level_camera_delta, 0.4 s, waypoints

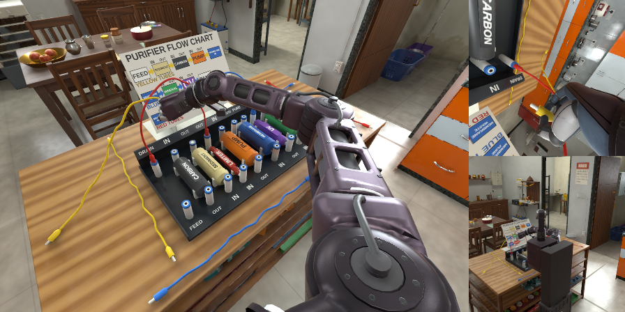R -203 363 546, -61 39 68, -67 20 -72, 3, tips 15 28 90, 15 49 92, 5 38 52, -8 36 47, -19 35 42. Base. Head -41 46. Camera 616, 0 72 70, 100 0 0

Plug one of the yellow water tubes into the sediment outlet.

R529575538481519516497t502518490i504481486m500500501r500500500l500500501 B500500500
